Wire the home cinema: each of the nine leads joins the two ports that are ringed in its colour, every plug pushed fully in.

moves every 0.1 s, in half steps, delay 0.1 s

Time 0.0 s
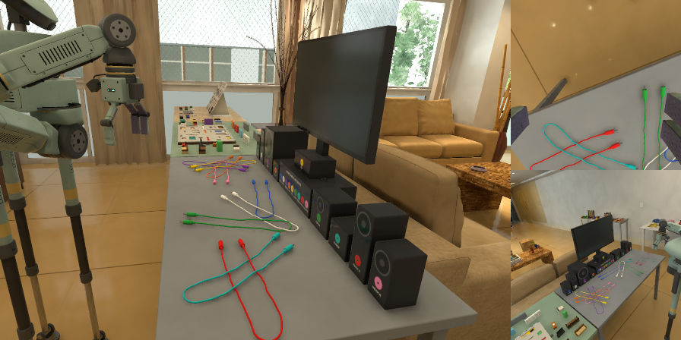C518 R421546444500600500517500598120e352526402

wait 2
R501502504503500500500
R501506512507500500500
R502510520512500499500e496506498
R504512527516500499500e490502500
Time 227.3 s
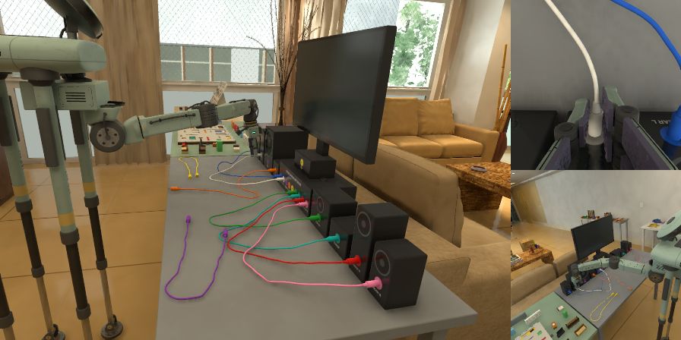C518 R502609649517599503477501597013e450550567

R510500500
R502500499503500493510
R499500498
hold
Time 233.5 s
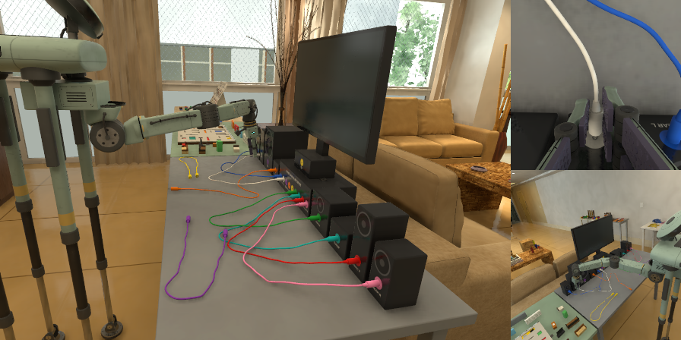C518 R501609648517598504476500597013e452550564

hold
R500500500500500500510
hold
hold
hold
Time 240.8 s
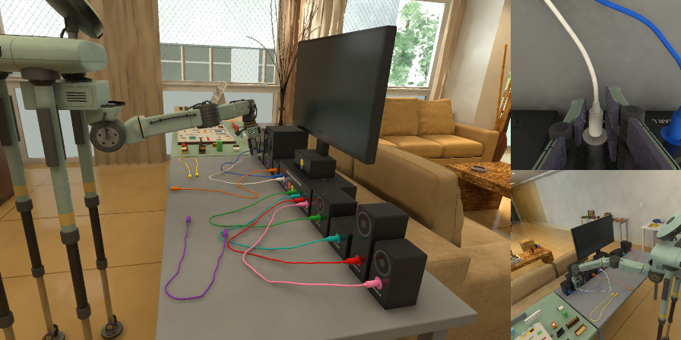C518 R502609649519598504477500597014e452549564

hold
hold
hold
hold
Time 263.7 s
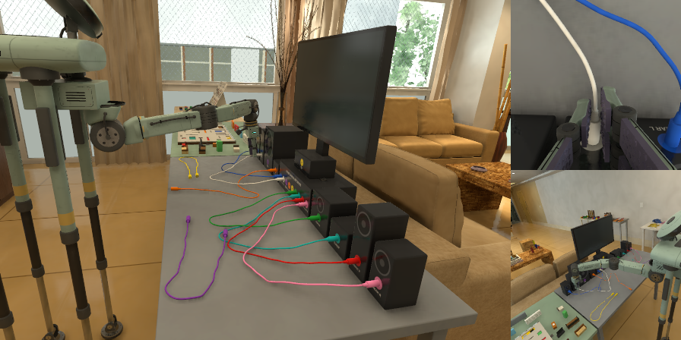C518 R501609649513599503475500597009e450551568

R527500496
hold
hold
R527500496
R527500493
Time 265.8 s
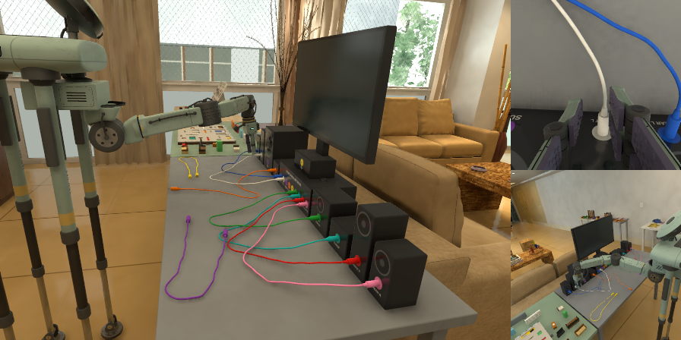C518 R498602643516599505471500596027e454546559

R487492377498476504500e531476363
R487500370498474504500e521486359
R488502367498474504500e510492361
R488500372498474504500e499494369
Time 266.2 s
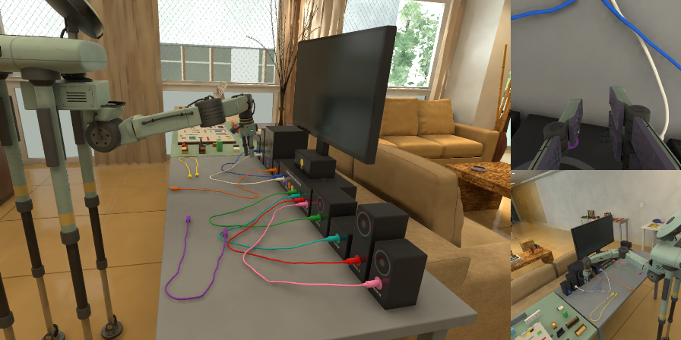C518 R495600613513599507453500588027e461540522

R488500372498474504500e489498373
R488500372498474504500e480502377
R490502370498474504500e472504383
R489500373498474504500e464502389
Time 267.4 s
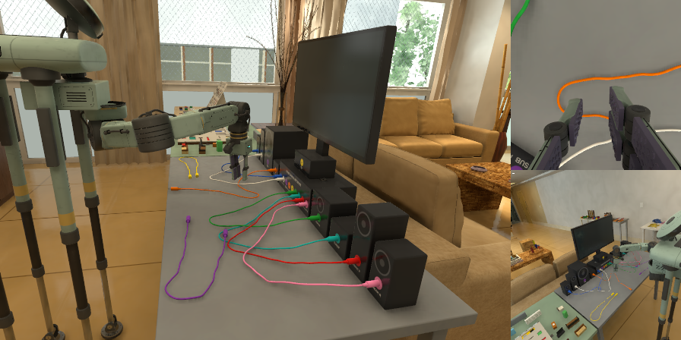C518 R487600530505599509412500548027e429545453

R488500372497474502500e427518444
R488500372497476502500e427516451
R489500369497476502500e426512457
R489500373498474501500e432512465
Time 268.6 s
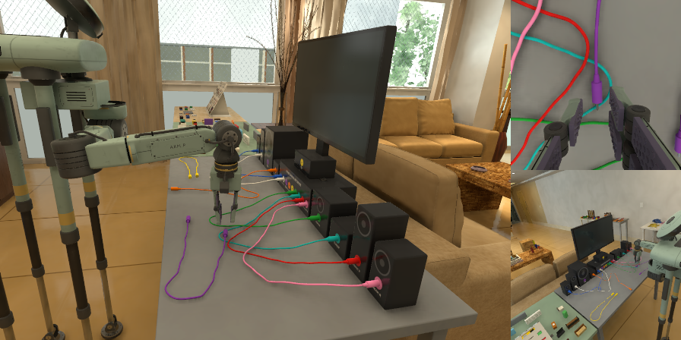C518 R481607460500600506400500496027e393556434

R500504493500498500500
hold
hold
R501512502496500501500
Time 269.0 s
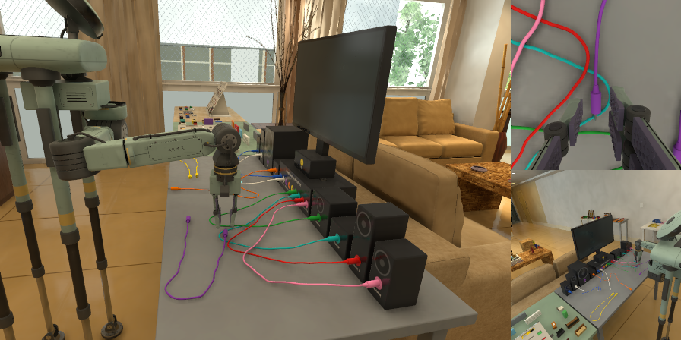C518 R480607459500600506400500495027e393557434

R501526502493500500500
R501536502494498499500
R500538500496500498500
R499534498497500500500
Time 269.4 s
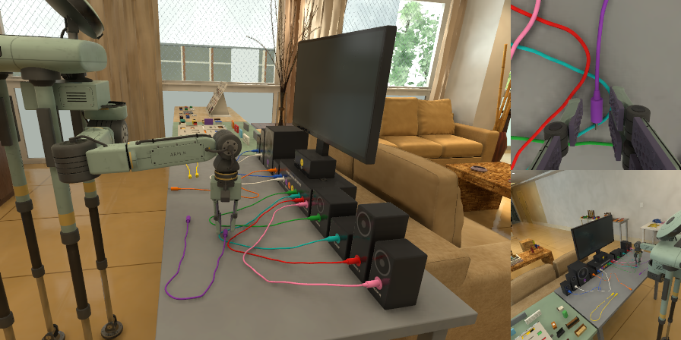C518 R481613459500600503400500494027e394558434

R500522500
R500510500e497496500
Re500494500
hold
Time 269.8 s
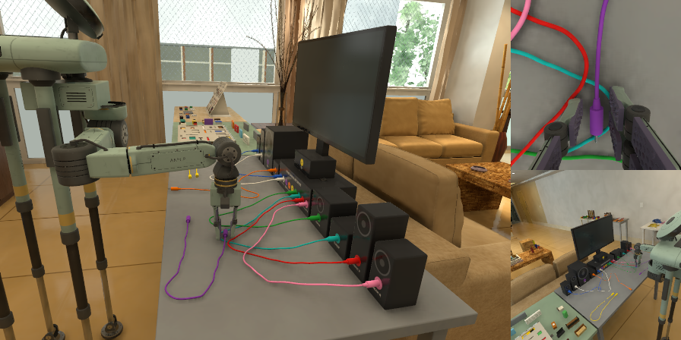C518 R481617459500600502400500494027e393560434

R500502500500500500474
hold
hold
hold
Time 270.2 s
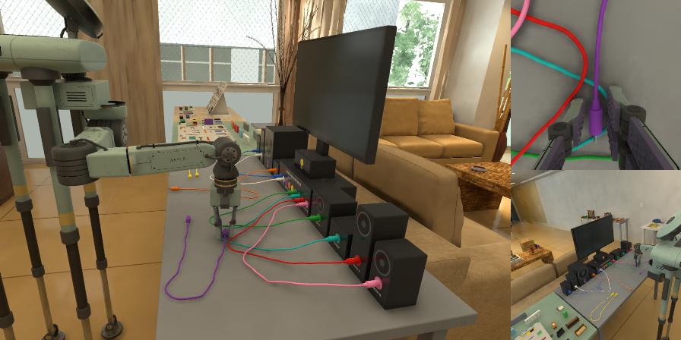C518 R480617459500600502400500494014e393560434

hold
hold
hold
hold
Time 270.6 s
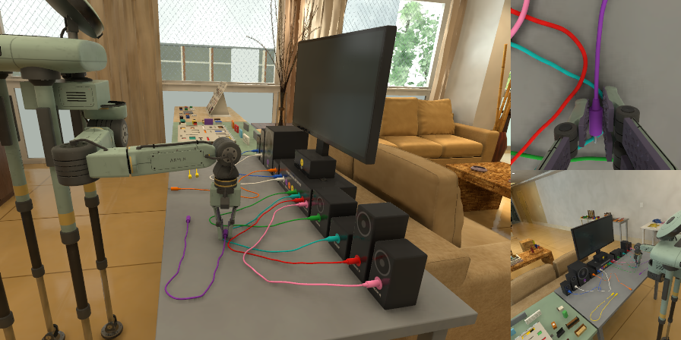C518 R480617459500600502400500494013e393560434

R501482502
R501460502
R500432500
R503416508500504500500e509452506
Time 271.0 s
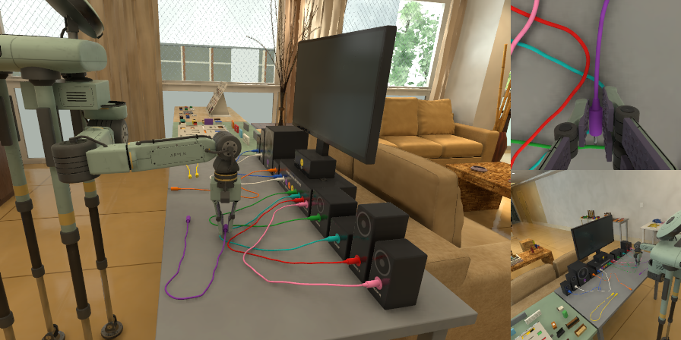C518 R481609459500600502400500494013e394557434

R515430546500522500500
R529460587500540500500
R538488610498550501500e569478525
R539500619500554500500e576478532
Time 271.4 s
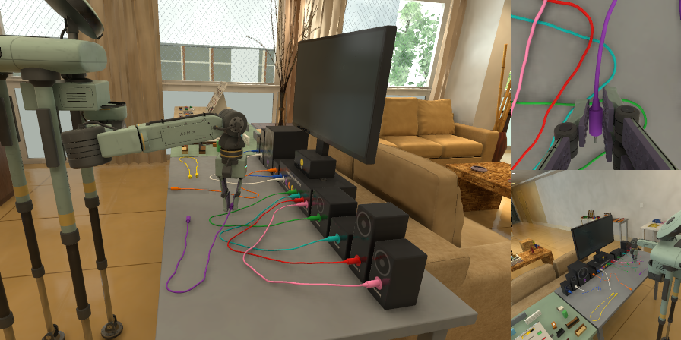C518 R486599475500600501402500520013e404549438

R539504619500554500500e577484537
R540504621500554500500e583488545
R541504618500554500500e582488550
R539504619502556499500e578486555
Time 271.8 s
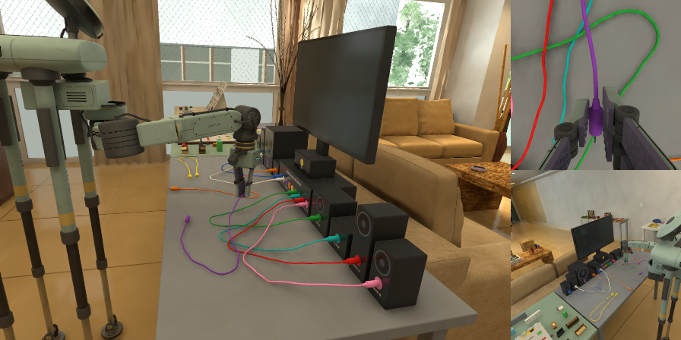C518 R495600500500600500418500557013e422545448

R540504621502556499500e579488564
R538504617500554500500e575492569
R539504619500554500500e574492578
R539504615500554497500e569494581
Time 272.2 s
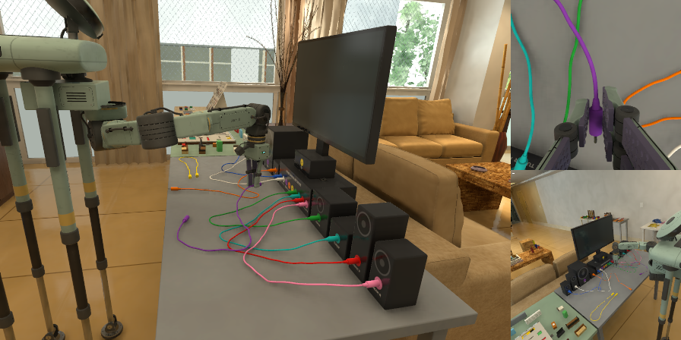C518 R504601527499600500448500585013e439543464

R542508605500548497500e561500580
R544516591502540499500e551502577
R548526562502526499500
R548530530502512499500
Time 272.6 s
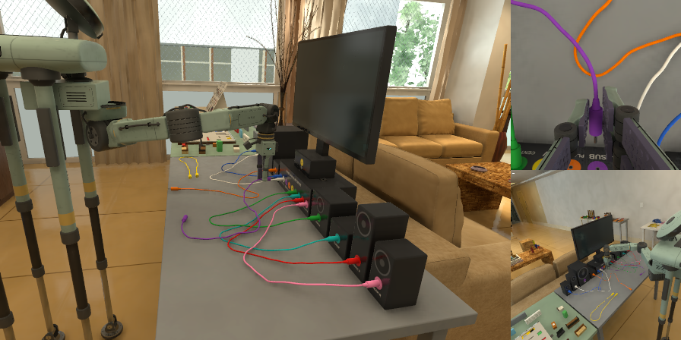C518 R512603545500600500473500596013e449543477

R544526513
R535516508499502498500
R518506502499500498500
hold
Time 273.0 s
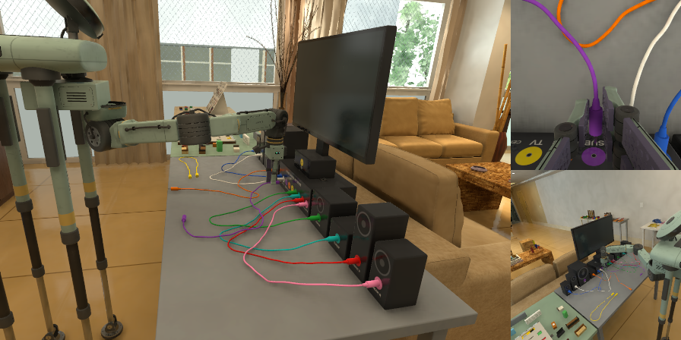C518 R520608548500600500476500597013e454547486

hold
hold
R508500501
R518500505
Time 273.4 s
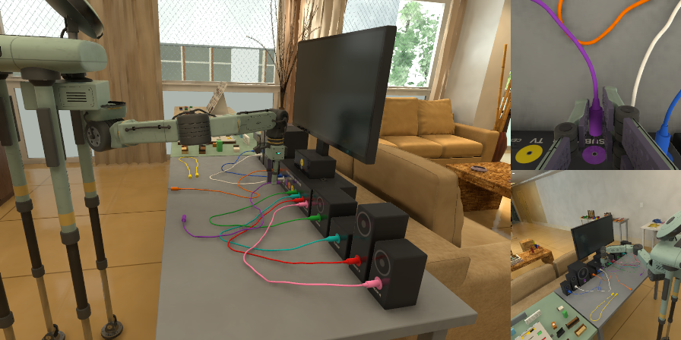C518 R520608548500600500476500597013e454547486

R519500503
R517500503
R518500505
R521500505
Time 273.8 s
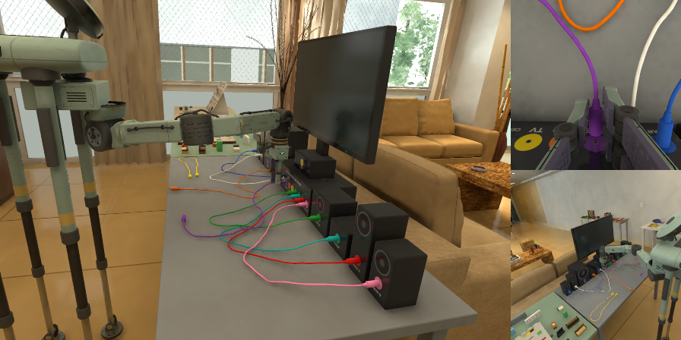C518 R525608549500600500476500597013e456548490

R523500506
R523502506
R518502505
R514500502501502494500
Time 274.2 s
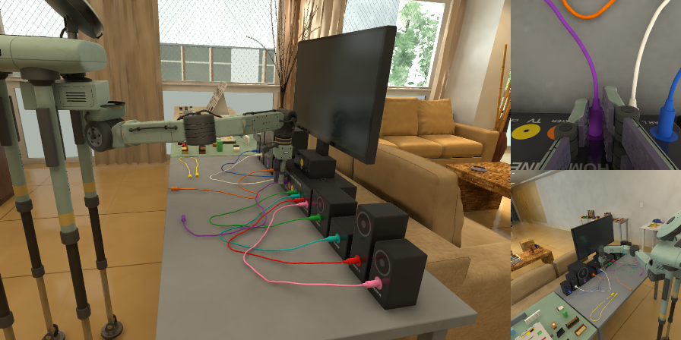C518 R527608550498600500476500597013e458549494

hold
hold
R507500503e495488493
R501500502501500494513e495490489
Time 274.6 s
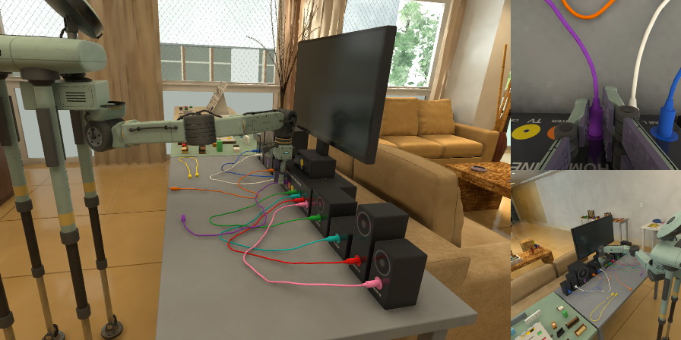C518 R527608550499600500476500597013e457548494

R500500500
hold
hold
R498496501
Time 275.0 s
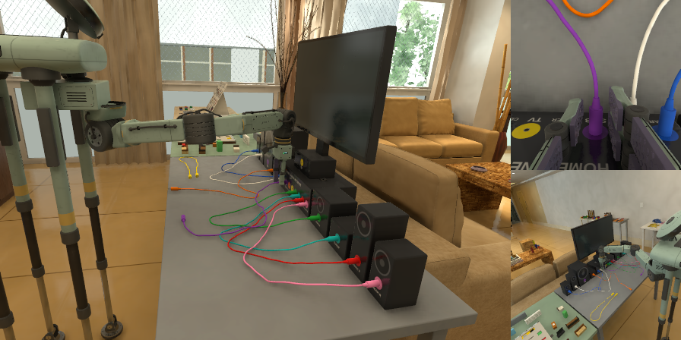C518 R527608550500600500476500597026e457548492

R494482499
R485466493500498500500
R462460473502484499500
R437464449502470496500e458476415
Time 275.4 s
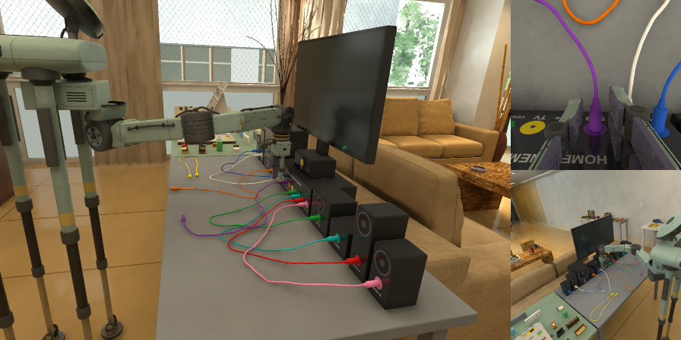C518 R523602547501600500471500596026e455545487

R419480430502458496500e440482393
R407494419504448495500e425494382
R404500416504444495500e414506384
R404500416505444497500e407512395
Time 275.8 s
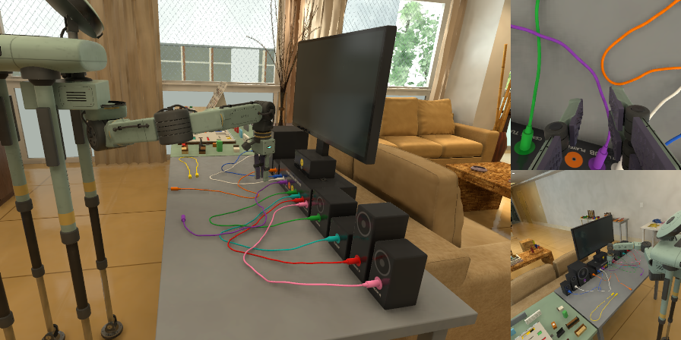C518 R507599533505600503444500583026e444542469

R403500414505442497500
R403502414506442498500
R402502415506442498500e385532419
R403502417506444498500e383532433
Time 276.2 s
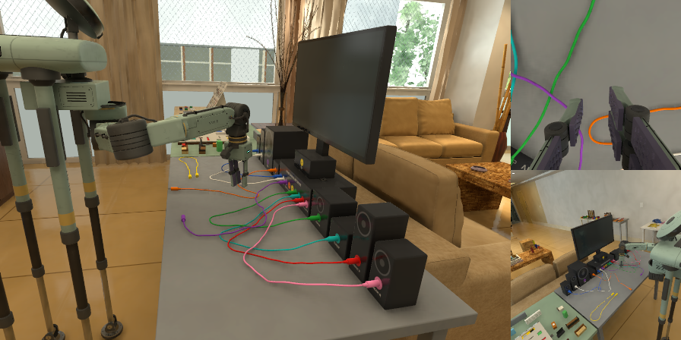C518 R486599515507599510414501552026e421547447

R402500415507444500500e381540444
R403502414507444503500e381542456
R404506416506444501500e382542468
R408512421506446501500
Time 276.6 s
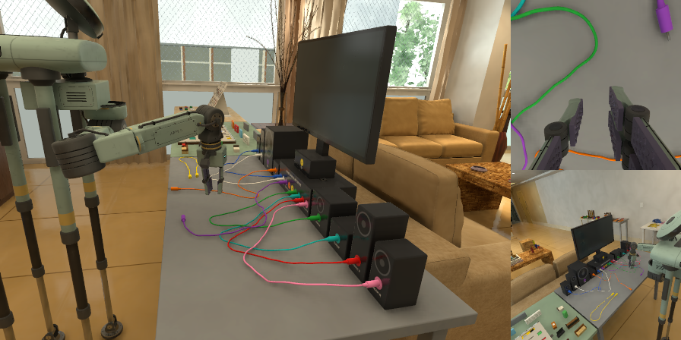C518 R462599495502598517400501508026e388558433

R419522430504452502500
R430532439502460503500e416536495
R446530455502470503500e437506500
R465524471500482503500e457482501
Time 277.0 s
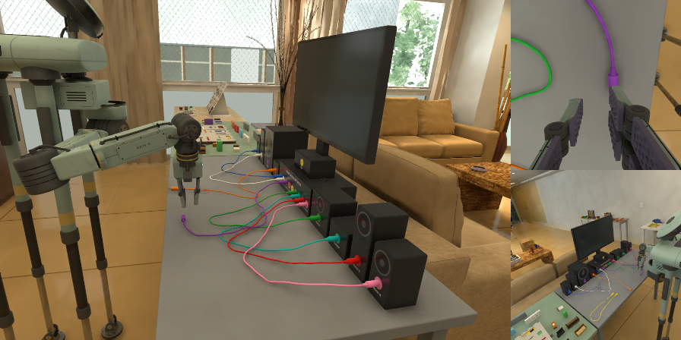C518 R447605482496598520402501478026e370565432

R484514487498490501500e478482500
R495504496
hold
hold
R502514499
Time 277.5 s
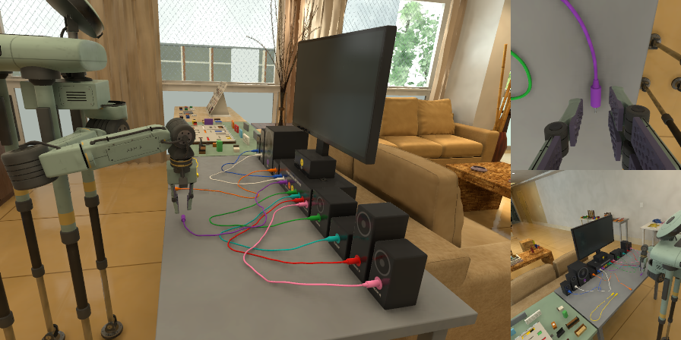C518 R445607480495598519403500474026e367562432

R502528499
R500540500
R500542500
R500534500
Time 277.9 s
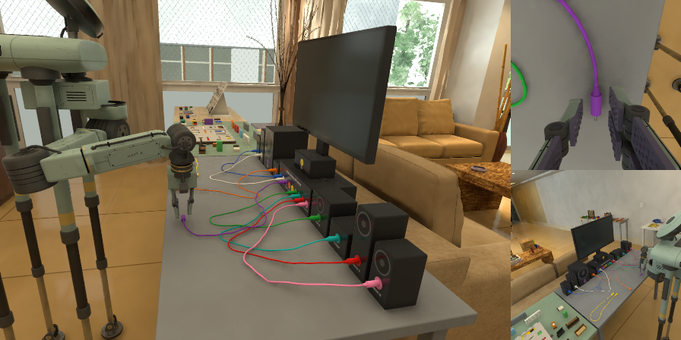C518 R445613480495598519403500474026e366567432

R500524500e498508501
R500512500e497498500
hold
R500504500500500500474
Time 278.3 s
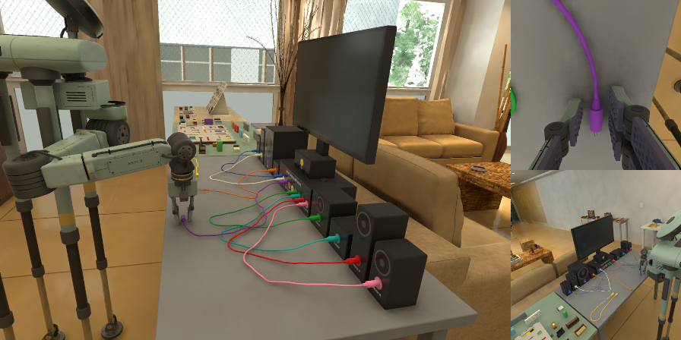C518 R445617480495598519403500474026e366568432

hold
hold
hold
hold
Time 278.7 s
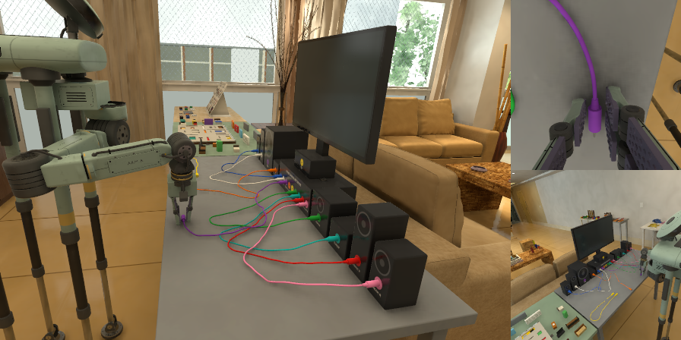C518 R445617480495598519403500474014e366568432

hold
hold
hold
hold
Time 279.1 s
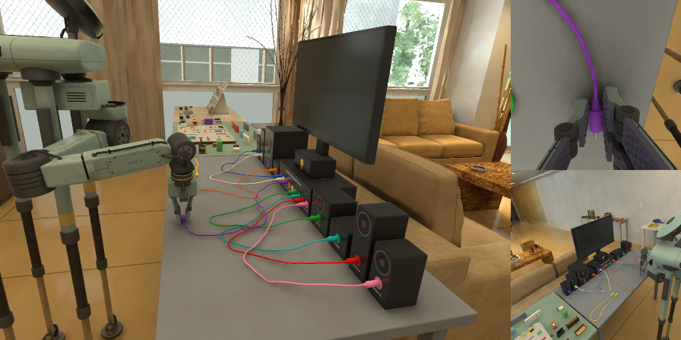C518 R445617480495598519403500474013e366568432

hold
R503486500
R501468502
R500448500
R500438500
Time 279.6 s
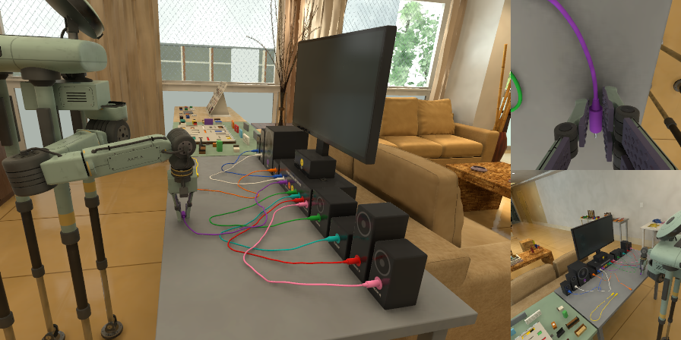C518 R445611480495598519403500474013e367565432

R500446500e506468498
R500462500
R500482500
R500494500
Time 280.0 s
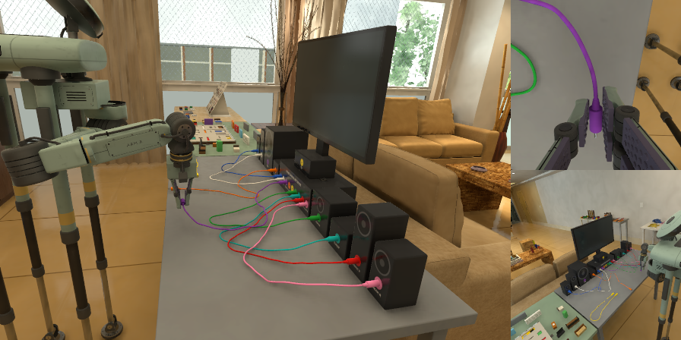C518 R445602480495598519403500474013e367560432

hold
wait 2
B500503500
B500509500
B499515500
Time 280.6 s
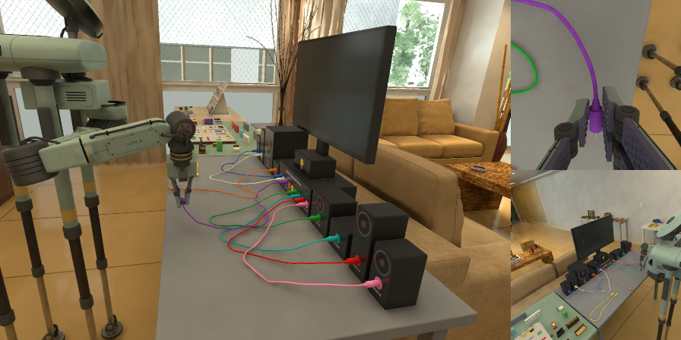C518 R445602481495598519403500474013e367560433

B499521500
B499527500
B498532500
B498535500
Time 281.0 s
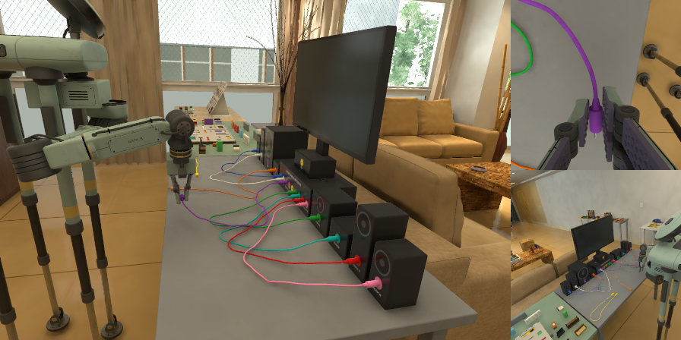C518 R442602490495598519403500474013e364560444

B498538500
B498541500
B498541500
B498541500
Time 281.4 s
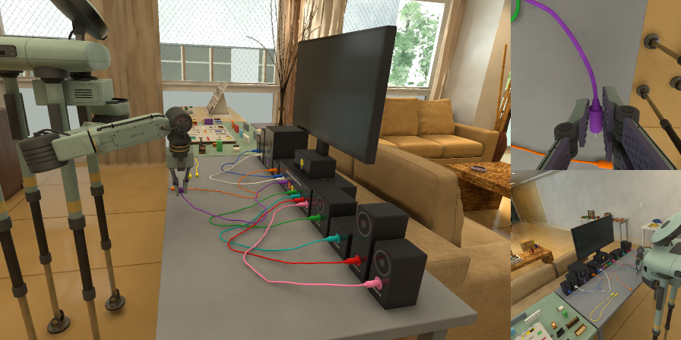C518 R438602506495598519403500474013e359560461

B499540499
B499538499
B498534500
B498530500
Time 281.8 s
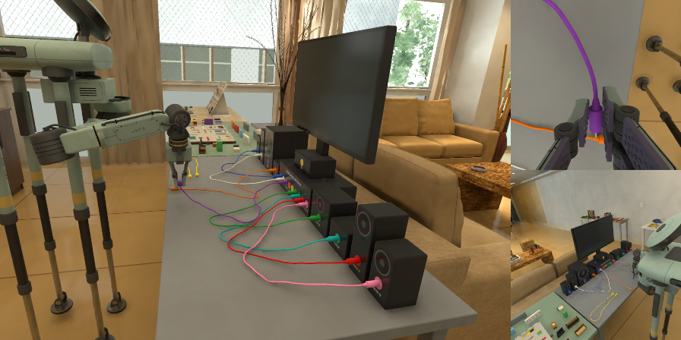C518 R433602523495598519403500474013e355560476

B499525500
B499520500
B499514500
B500507500
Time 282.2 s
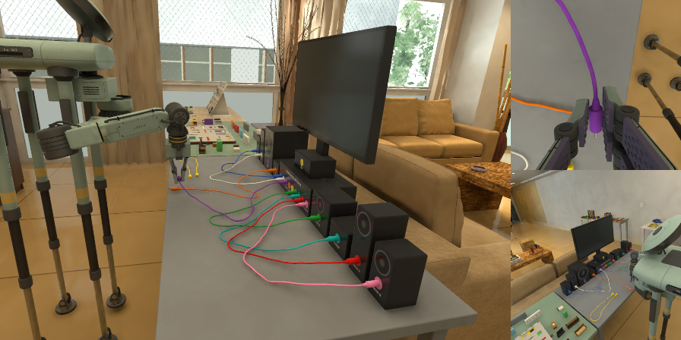C518 R430602532495598519403500474013e353560484

hold
hold
hold
hold
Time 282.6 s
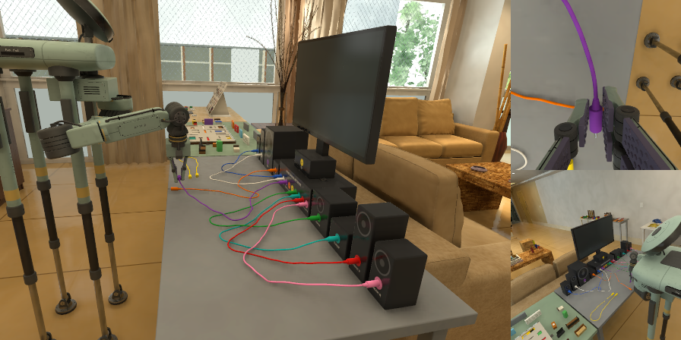C518 R430602534495598519403500474013e352560486

hold
R509500513500508500500
R523500530500516500500
R541500552500528500500
